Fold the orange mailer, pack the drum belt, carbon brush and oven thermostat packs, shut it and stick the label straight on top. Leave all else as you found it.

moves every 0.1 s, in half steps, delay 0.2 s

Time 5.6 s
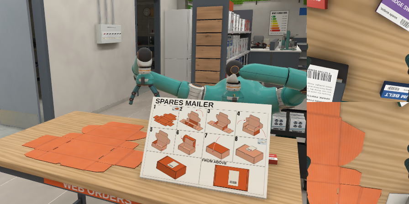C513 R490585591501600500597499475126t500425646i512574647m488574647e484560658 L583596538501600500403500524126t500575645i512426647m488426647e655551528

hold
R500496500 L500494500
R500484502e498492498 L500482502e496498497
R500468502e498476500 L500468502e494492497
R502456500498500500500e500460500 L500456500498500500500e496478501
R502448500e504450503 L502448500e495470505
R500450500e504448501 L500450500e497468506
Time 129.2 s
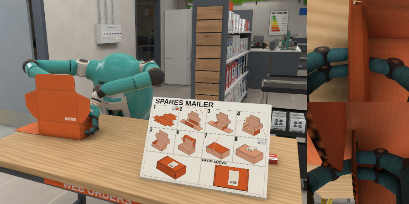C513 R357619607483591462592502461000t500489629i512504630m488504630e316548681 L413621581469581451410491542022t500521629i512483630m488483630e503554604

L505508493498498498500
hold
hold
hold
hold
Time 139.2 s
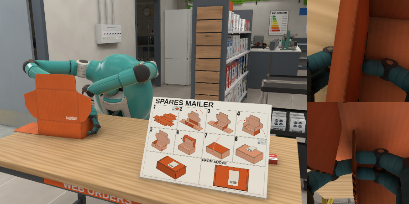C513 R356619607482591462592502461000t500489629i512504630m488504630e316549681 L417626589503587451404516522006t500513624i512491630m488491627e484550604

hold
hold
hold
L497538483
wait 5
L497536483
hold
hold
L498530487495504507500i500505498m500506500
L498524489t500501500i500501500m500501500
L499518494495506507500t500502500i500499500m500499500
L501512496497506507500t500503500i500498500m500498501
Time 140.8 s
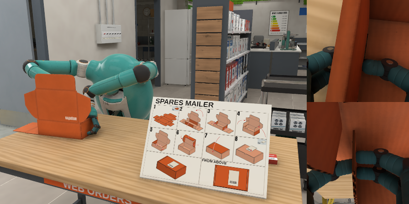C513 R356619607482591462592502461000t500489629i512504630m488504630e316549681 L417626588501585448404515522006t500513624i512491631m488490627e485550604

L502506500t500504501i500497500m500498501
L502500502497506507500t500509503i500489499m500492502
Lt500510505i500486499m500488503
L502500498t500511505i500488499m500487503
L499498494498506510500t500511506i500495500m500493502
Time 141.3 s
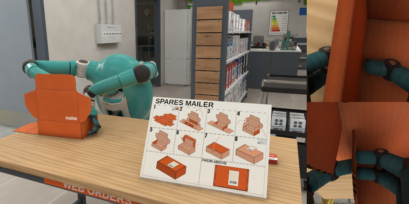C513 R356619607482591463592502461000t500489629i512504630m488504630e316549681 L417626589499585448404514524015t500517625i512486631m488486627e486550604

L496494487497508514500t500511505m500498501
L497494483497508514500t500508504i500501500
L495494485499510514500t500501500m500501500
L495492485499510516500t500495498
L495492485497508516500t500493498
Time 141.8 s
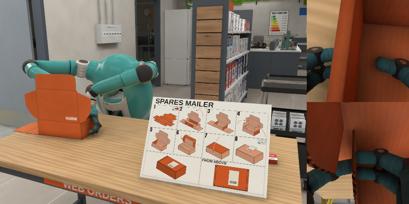C513 R357619607482591462592502461000t500489629i512504630m488504630e316549681 L416624587492584446404509527039t500531631i512475631m488475630e489550603

L496496487
hold
hold
hold
Lt500498500i500504500m500504500
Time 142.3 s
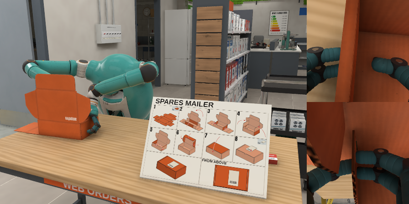C513 R357619607482591462592502461000t500489629i512504630m488504630e316549681 L414622585483582445405501531033t500525630i512476631m488476630e493550603

Lt500497500i500505500m500505500
Lt500497500i500505500
Lt500497500i500505500m500505500
Lt500497500i500505500m500505500
Lt500497500i500501500m500499500
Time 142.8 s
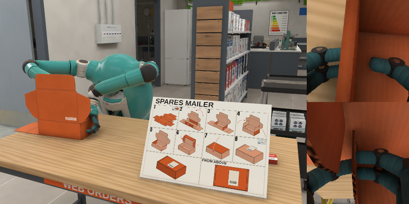C513 R357619607482591462592502461000t500489629i512504630m488504630e316549681 L414622585483582445405501531026t500523630i512480630m488480630e493550603

Lt500496500i500499500m500499500
Lt500496500
Lt500496500
Lt500496500
hold
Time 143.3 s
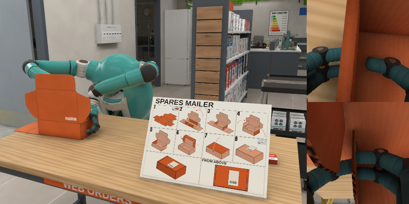C513 R357619607482591462592502461000t500489629i512504630m488504630e316549681 L414622585483582445405501531020t500517630i512480631m488480631e493550603

Lt500497500
Lt500497500
hold
Lt500498500
Lt500498500
Lt500498500
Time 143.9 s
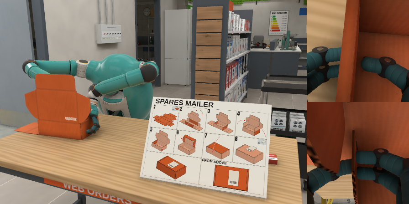C513 R357619607482591462592502461000t500489629i512504630m488504630e316549681 L414622585483582445405501531015t500512630i512480631m488480631e494550603

Lt500498500
Lt500498500
Lt500498500
Lt500498500
Lt500498500
Lt500498500
Lt500498500
Lt500499497i500504498m500504498
Lt500494494i500509496m500509496
Lt500488489i500514493m500514493
Lt500488490i500514493m500514493
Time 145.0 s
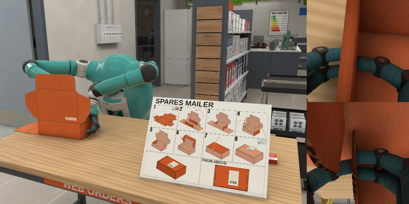C513 R357619607482591462592502461000t500489629i512504630m488504630e316549681 L414622585483582445405501531009t500506629i512481631m488480631e494550603

Lt500488491
L501504496501504504500i500513493
L501504494501506506500
L501504494501506506500m500513493
L501504492501506506500i500514493
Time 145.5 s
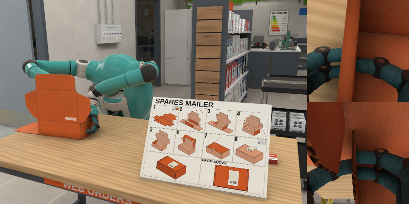C513 R357619607482591462592502461000t500489629i512504630m488504630e316549681 L414622585482582446405501532005t500504627i512483630m488483630e494550603

L502504490501506506500
L502504490500508508500
L504506491
L504506491499508508500
L504506489498508510500
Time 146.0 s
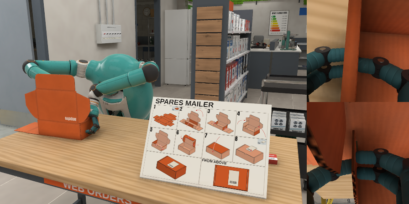C513 R357619607483591462592502461000t500489629i512504630m488504630e316549681 L414622584479583448406498534005t500504627i512483630m488483630e496550603

L506506489500508510500t500487491m500514493
L506506489498508510500
L505506487
L504506489497504506500
L504506489497502506500
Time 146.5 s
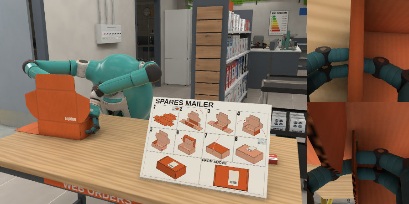C513 R357619607483591462592502461000t500489629i512504630m488504630e316549681 L414622584474583450408494539004t500505628i512484630m488484630e500550603

hold
hold
L504508491498500500500
L503512493494500491500
L503518493489500482500
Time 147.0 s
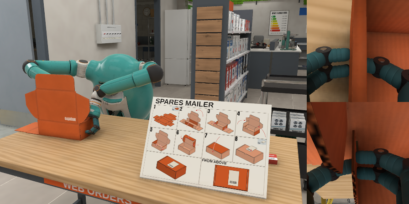C513 R357619607483591462592502461000t500489629i512504630m488504630e316549681 L414622583472582450409492540005t500505629i512484630m488484630e501550603

L501524492488500477500
L501530492486498475500
L501534492489496482500t500485488
L503534493
L505534493
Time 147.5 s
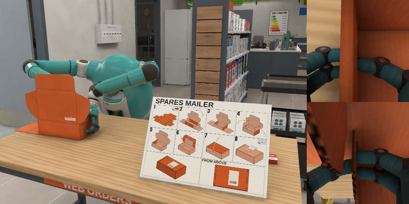C513 R357619607482591462592502461000t500489629i512504630m488504630e316549680 L414622583481583447409506541005t500506628i512484630m488485630e494549603

L505536493
hold
L505538495
Lt500486492i500516494m500513495
hold
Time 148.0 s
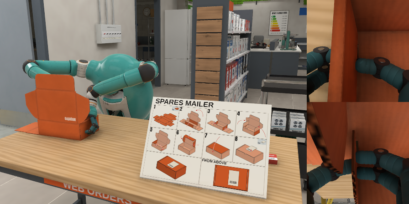C513 R357619607482591462592502461000t500489629i512504630m488504630e316549680 L414623583486581443409512539006t500505626i512482629m488484628e491549603

L505538493
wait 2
L507538495498502500500t500488494i500514495m500512496
L507538495493500503500t500490495i500513496m500511497
L507540495491498504500t500491496i500512496m500510497
L509540496490498508500m500509497
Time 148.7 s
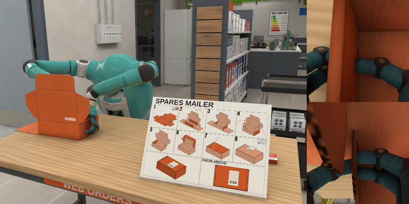C513 R357619607482591462592502461000t500489629i512504630m488504630e316549680 L414623583487581442409512538006t500505626i512482629m488483628e491550603

L509536496490500510500t500492497i500511497
L511536496488500510500m500508498
L511538496486500512500i500510497
L513538498486500512500t500493497
L513538498486500512500
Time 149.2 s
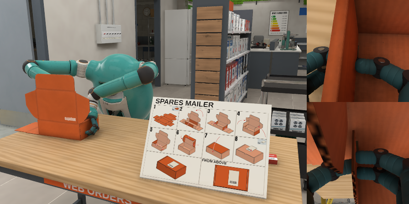C513 R357619607483591462592502461000t500489629i512504630m488504630e316549681 L414624582485575435407511534006t500505626i512482630m488483629e490552603

L513538498481500515500
L514538499479500514500
hold
hold
hold
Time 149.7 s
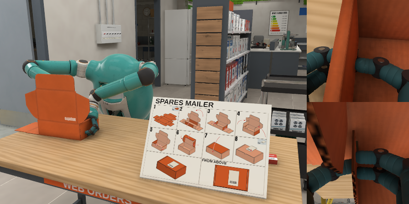C513 R357619607483591462592502461000t500489629i512504630m488504630e316549681 L413623582482570431405507532005t500504627i512482630m488482630e491554603

L518546503
L518548503
L518550503
hold
hold
hold
R499502496500500500500
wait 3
R501502496
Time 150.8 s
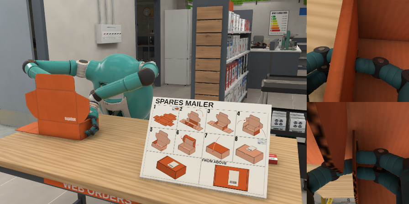C513 R357619607483591462592501461000t500489629i512504630m488504631e316549681 L413623582482570431405507532005t500504627i512482631m488482630e491554603

hold
hold
R499504496500500500500
hold
R501502496
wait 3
Rt500517489i500489492m500485490 L518550503497500504500
Rt500508496i500495497m500493496 L520548504506500499500t500490493i500513494m500512494
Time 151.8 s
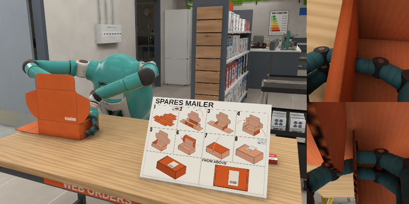C513 R357619607483591462592501461000t500489629i512504630m488504631e316549681 L413623582481570431406506532005t500504627i512482631m488482630e491554603

Rt500499500i500500501m500500501 L518542501511500498500t500488491i500515492m500515493
Rt500498500i500502500m500502500 L515532497510502500500t500487490i500515492
Rt500497500i500503500m500503500 L513528494506504501500
R498498498502500500500t500496499i500504499m500504499
R497476506504500501500t500491500i500512500m500513500
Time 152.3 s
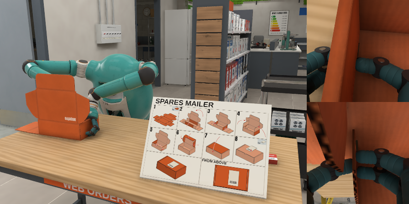C513 R357619607483591462592501461000t500488630i512505631m488505631e316549681 L415625583485578439405507532005t500505628i512483630m488483630e492553603

R495452513504500501500t500484501i500518500m500519500 L509528496504500501500
R495442515t500484501i500519500m500519500
R491446517502500498500t500490501i500514500m500513500
R478462522505500497500t500496500
R460478531511500494500
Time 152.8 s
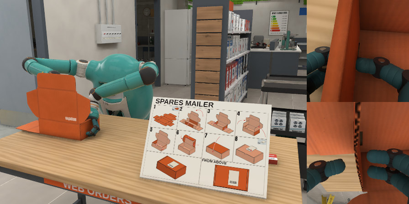C513 R356610610482591463592502461032t500473630i512522631m488522631e315544684 L415625583484577439406506533005t500505627i512483630m488483630e493553603

R439488544514500492500
R423496553516498491500
R416500560518498489500e476488583
R416498560518500489500e483486578
R416498560518500491500t500501499e489488569
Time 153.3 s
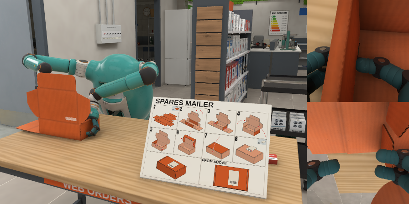C513 R343603621488595472593500462043t500469630i512529631m488529631e309540699 L415625583483578439406506533005t500505627i512483630m488483630e493553603

R416500560518498491500 L509528496504500501500
R415500561518498489500 L511526496508500510500
R418502558518500489500 L511526496510500520500
R430508548518500491500 L513526494512500525500
R444520536516500493500 L513526494513500527500
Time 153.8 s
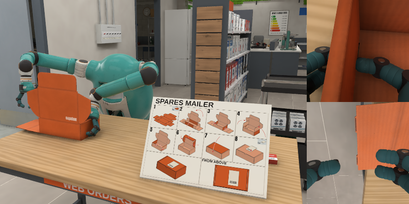C513 R321602640500599488593496463042t500470629i512529631m488529631e306538719 L415625583481578440406503533005t500505627i512483630m488483630e495553603

R459538525 L511526496513500527500
R470556517 L511526496514500525500
R480570507 L509526498509500516500
R490572500
R507554493500500498500
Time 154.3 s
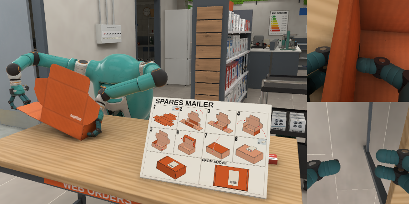C513 R307610651506600498592494462042t500470629i512529631m488529631e305539725 L416624582463577448408478533005t500506628i512484630m488485629e508556604

R523532488499500496500
R540516481497500495500
R555506476497500493500
R560494475498498491500e502496480
R560482475498498491500
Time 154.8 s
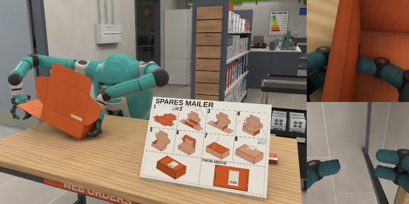C513 R310622649508600497592492462042t500470629i512529631m488529631e305542722 L416624582462577448408477533005t500506628i512484630m488485630e509556604

R558470474 L504530499500500498500
R555464478 L504530501496500489500
R553464477499502496500 L502530500495498485500
R559468477499500494500 L502530500495498485500
R562470475499498494500m500501499 L502528500495500483500e462502497
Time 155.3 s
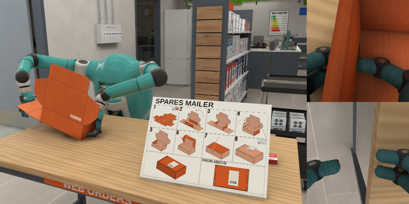C513 R326616643513599495592486463042t500470629i512529631m488529631e305541717 L416624582466578447407483533005t500506628i512484630m488484629e506555604

R560470473499500494500 L502528500494500479500
R558474474497500493500 L502530500494498477500
R555478476498500491500m500502500e507492471 L502530500494498477500
R535488484
hold
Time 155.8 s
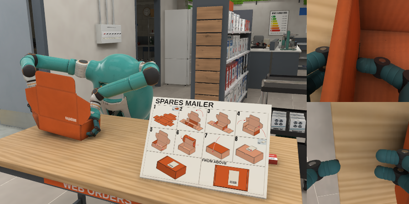C513 R342607636519598493591480463042t500470629i512529631m488528630e306541710 L415625582480578441406502534005t500506628i512484630m488484630e496553603

hold
hold
R522500492497500493500
R543498486492502486500
R552498485493502482500
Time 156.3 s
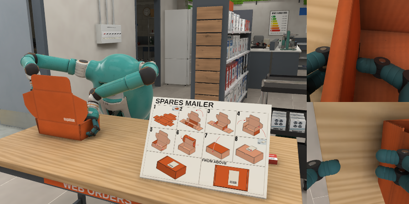C513 R347605634521597492590477463042t500470629i512529631m488529630e307540707 L415625582484577439406507533005t500506628i512484630m488484630e493553603

R550500483492502480500
R548510481490500478500m500501501
R546518480488500475500
R542526481490500476500
R534530482493500482500
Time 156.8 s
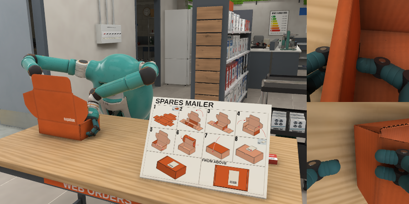C513 R360606631537592484584460464041t500470629i512528630m488528630e307542706 L415625582484577439406507534005t500506628i512484630m488484630e493553603

R521524488496498491500i500504502m500504502 L504528501502500498500
R509516494i500505503m500505503
R503510496502500500500i500505503m500504502
hold
Ri500503502
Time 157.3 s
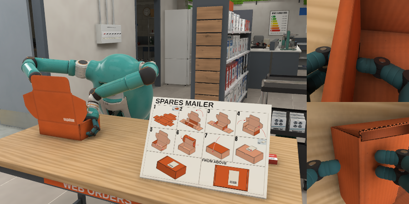C513 R367610627549584478578446468042t500470629i512528629m488530631e306546705 L415625582485577439406508534005t500506628i512484630m488484630e493553603

Ri500502502m500500501
R500508498504500503500i500501502m500499500
R502514498515500507500i500500502
R505520497527500509500m500498499
R505526497532500512500i500499501e517500444
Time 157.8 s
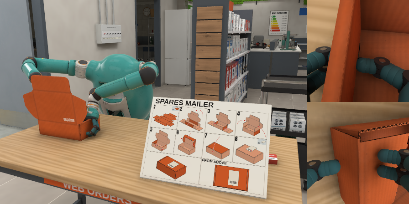C513 R367610627549585479578447467045t500470629i512532631m488531632e306546705 L415625582485577438406508534005t500506628i512484630m488484630e493553603

R502532498534498514500i500498500e522502439
R502536498536496513500m500499503e527508432
R500536498537496511500i500498499m500497503
R501524496535496511500m500496502
R500522498535494511500i500499499
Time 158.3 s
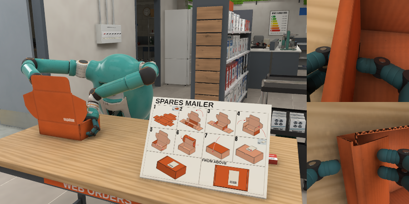C513 R369614628541591503582464456044t500470629i512530632m488532630e311547691 L415625582485577439406508534005t500506628i512484630m488484630e493553603

R498524498533492510500m500496500
R498526498533490508500
R500524498533490508500m500496499
R500522500529492507500
R500514500
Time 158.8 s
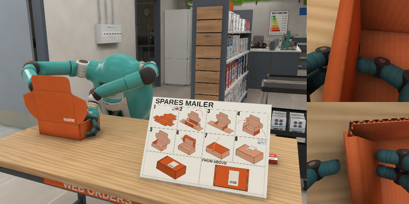C513 R369620628533588534587485454043t500470629i512529631m488530632e320551675 L415625582485577439406508534005t500506628i512484630m488484630e493553603

R498506498506498501500
R498502498m500498499
hold
Rt500505500i500495500
Rm500499500
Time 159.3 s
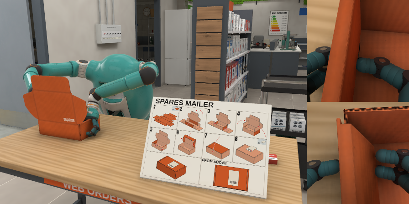C513 R369622629529584547590494456042t500470629i512529631m488529631e326554668 L415625582485577439406508534005t500506628i512484630m488484630e493553603

Rt500505500i500495500
Ri500495500
Rt500502500i500495500m500499500
Rt500502500i500499500
Rt500502500i500500499
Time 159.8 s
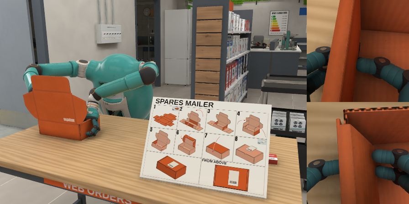C513 R369622629529584547590494456034t500475629i512524631m488528631e325554668 L415625582485577439406508534005t500506628i512484630m488484630e493553603

Rt500503500
hold
Rt500502500
Rt500501499i500496499m500496499
Rt500508495i500490496m500490496
Rt500514491i500485493m500484493
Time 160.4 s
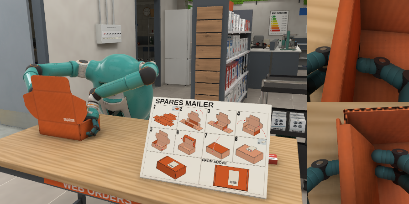C513 R369622629529584547590494456031t500478630i512524631m488528631e325554668 L415625582485577439406508534005t500506628i512484630m488484630e493553603

Rt500515491
Rt500515492i500489496m500491497
R501500496
R501502496498502498500t500515492i500490497m500492499
R500502498t500516491i500488496m500492498
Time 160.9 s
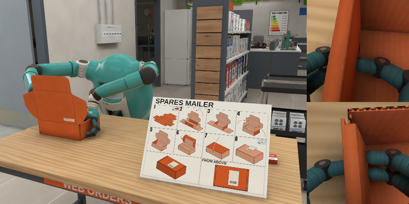C513 R369622629529584547590494456018t500482627i512516628m488518627e325554668 L415625582485577439406508534005t500506628i512484630m488484630e493553603

R500502498t500516491m500491498
R498502498t500516490i500487495m500491497
R498502498500500498500t500516490i500487495m500492497
Rt500514492m500492497
R501502496498500498500t500514491i500489495m500491496
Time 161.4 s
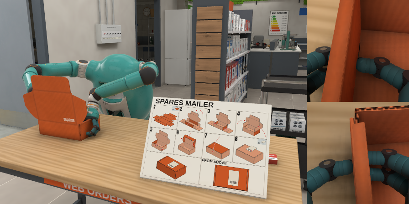C513 R367623630529584546589493455006t500488627i512511628m488512627e324554670 L415625582485577439406508534005t500506628i512484630m488484630e493553603

R500502498t500515491i500488495
R498502500498502498500i500487495m500490495
hold
hold
Ri500486493m500489493
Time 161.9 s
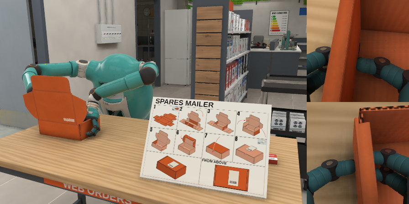C513 R367623630531584545589492454005t500490628i512512629m488512628e323554671 L415625582485577439406508534005t500506628i512484630m488484630e493553603

hold
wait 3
R500506498502500502500
R500510498506500511500
R502516498508500520500
R502522498510500522500
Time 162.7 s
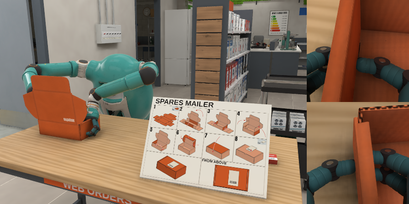C513 R367623630529584546589494454005t500490628i512511629m488512628e323554670 L415625582485577438406508534005t500506628i512484630m488484630e493553603

R502526498510500522500i500488495m500488493
R502530498507502516500t500515490i500487493m500489495
hold
R500530500
R500532500
